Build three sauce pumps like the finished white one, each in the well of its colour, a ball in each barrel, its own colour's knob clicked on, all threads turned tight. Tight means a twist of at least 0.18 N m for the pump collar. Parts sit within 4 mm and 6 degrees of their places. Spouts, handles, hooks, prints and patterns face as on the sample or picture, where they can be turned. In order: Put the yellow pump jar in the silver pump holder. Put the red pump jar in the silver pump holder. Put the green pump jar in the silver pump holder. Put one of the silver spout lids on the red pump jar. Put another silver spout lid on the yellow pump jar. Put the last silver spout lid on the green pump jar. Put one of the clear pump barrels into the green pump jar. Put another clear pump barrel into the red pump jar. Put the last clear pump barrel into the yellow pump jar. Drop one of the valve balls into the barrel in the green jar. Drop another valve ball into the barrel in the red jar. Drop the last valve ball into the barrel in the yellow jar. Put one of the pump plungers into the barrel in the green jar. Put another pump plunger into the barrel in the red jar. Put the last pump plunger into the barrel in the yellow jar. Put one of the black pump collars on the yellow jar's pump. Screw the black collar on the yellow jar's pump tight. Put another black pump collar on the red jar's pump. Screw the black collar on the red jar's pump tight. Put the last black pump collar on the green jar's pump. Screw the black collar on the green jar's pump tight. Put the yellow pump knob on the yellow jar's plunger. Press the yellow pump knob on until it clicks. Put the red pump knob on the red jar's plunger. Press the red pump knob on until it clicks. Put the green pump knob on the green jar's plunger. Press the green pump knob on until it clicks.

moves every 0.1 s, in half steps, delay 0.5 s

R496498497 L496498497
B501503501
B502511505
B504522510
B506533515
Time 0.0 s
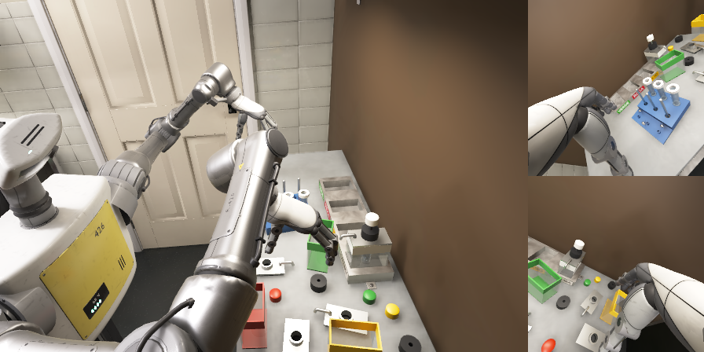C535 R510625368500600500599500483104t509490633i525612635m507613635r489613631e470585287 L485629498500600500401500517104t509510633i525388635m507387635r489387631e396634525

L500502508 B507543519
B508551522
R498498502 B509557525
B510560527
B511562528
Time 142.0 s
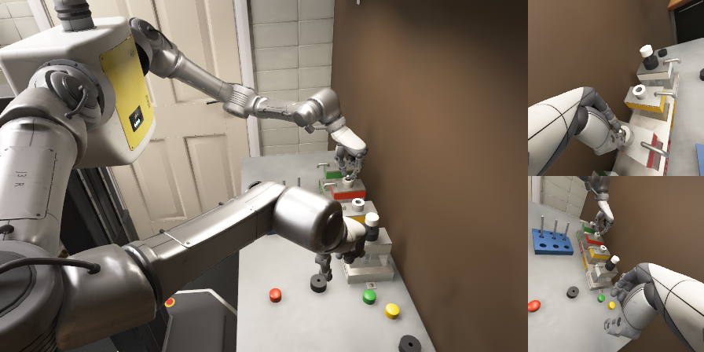C535 R527626358500600500569500573042t514521634i526579635m507580636r489543571e440556289 L558647463500600500422500562002t516462634i517437635m507452570r489455562e470609533

Lt500501500i500499500
L498498502500500500500t500501500
Lt500503500i499496500m500500502r500501503
Lm500499504r500501506
L498498502m500499505r500501506
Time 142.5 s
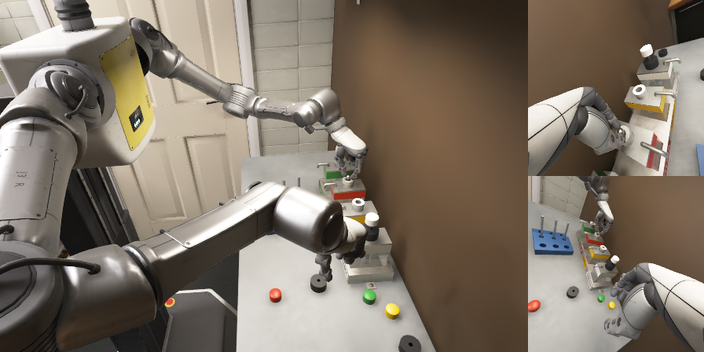C535 R527626358500600500569500573042t514521634i526579635m507580636r489543571e440556289 L558647463500600500421500562003t516464634i518436635m507452571r489455562e470610533

Lr500501505
L494494502r500500503
L486480504500496500500m499500502r500500502
L472470507500492500500
L442468514498484498500m500500502r500500501
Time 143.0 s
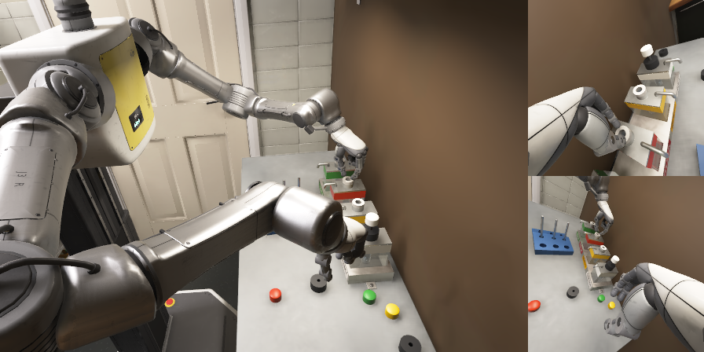C535 R527626357500600500569500573042t514521634i526579635m507580636r489543571e440556289 L558647463500600500421500562008t516466634i517433635m507452573r489456566e470610533

L413476519498478498500m500500502
L397486523500474500500
L395490523500472500500m500501501
L395496523500470500500m500501501
L393500523500470500500m500501501
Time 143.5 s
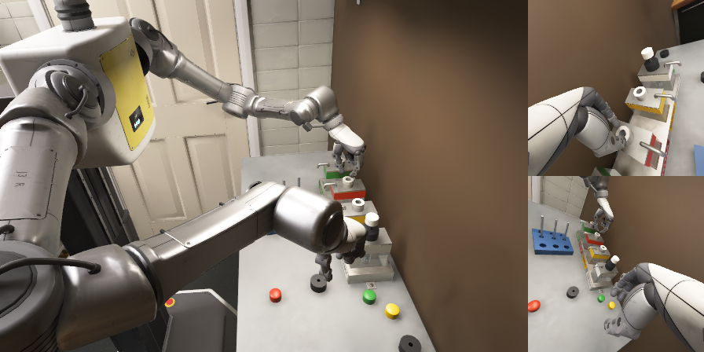C535 R528626357500600500569500573042t514521634i526579635m507580636r489543571e440556289 L554643463500600500419500558009t516466634i517432635m506451577r489456571e467611536

L393506523500472500500m500501501
L395514521500472500500
L397526521500472500500e414536499
L403540521500472500500e410534497
L415558519502472500500e404532491
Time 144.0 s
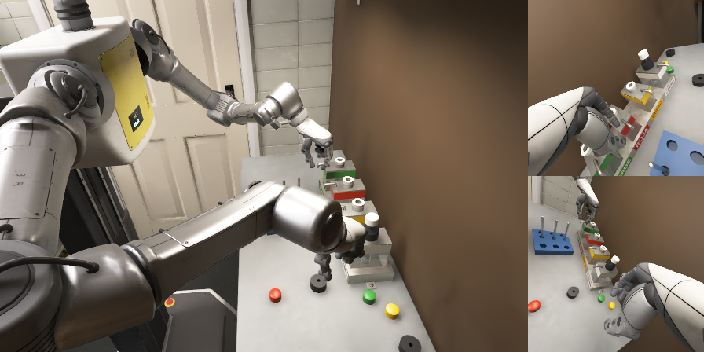C535 R527626358500600500569499573042t514521634i526579635m507580636r489543571e440556289 L529640469502600499407503537008t516466634i517432635m507452579r489456571e447623541

L430574514502472500500e404528483
L448588510500472500500e413524479
L464592507500474500500e425520476
L478582505500478500500e449516476
L488560504500484498500
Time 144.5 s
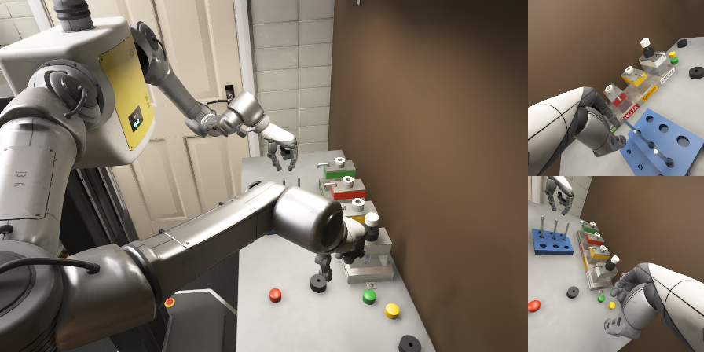C535 R527626358500600500569499573042t514521634i526579635m507580636r489543571e440556290 L504646474504600499401504513008t516466634i517432635m507453580r489456571e423632541

L496534504
L498510502
L498500502500500500500
hold
L498502502
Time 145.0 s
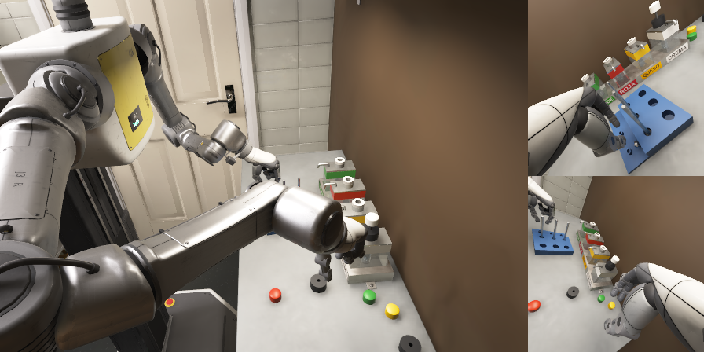C535 R527626357500600500569499573042t514521634i526579635m507580636r489543571e440556290 L494667476504600500401504490008t516466634i517432635m507453580r489456571e406637536

L500514500
L500530500
L498542502
L496544502t500499500i499501500
L496540502t501496500i500504500
L498532502i500504500e500498500
